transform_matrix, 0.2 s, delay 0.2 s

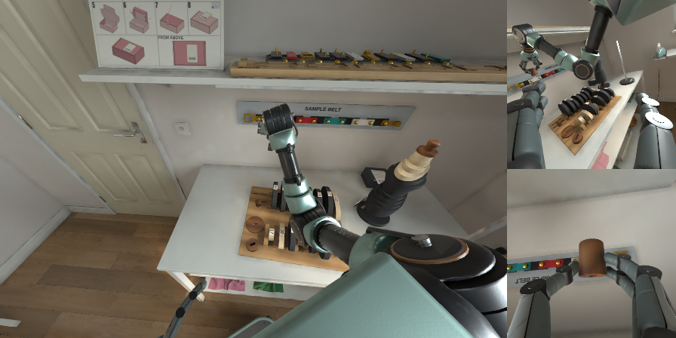R 642 -372 424, 68 -40 -61, 53 85 5, 33, tips 0 -25 145, 12 25 146, -12 25 146. L 196 18 308, 15 -99 5, -90 -16 -40, 126, tips 0 75 145, 12 -74 147, -12 -74 147. Base. Head -26 43. Camera 127 -36 784, 66 -32 -68, -44 -90 0
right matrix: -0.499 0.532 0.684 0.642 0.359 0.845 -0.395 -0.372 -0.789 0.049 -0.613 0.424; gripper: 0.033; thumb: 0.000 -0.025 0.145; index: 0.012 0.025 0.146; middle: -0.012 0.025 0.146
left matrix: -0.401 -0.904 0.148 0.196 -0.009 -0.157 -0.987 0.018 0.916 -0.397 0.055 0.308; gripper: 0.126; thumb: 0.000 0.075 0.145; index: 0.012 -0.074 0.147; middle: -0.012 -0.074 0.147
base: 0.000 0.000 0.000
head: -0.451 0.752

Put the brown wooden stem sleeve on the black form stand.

right matrix: -0.499 0.532 0.685 0.642 0.358 0.846 -0.396 -0.372 -0.790 0.047 -0.612 0.424; gripper: 0.018; thumb: 0.000 0.002 0.133; index: 0.012 0.002 0.138; middle: -0.012 0.001 0.138
left matrix: -0.401 -0.904 0.148 0.196 -0.009 -0.157 -0.988 0.018 0.916 -0.398 0.055 0.308
base: 0.000 0.001 -0.018
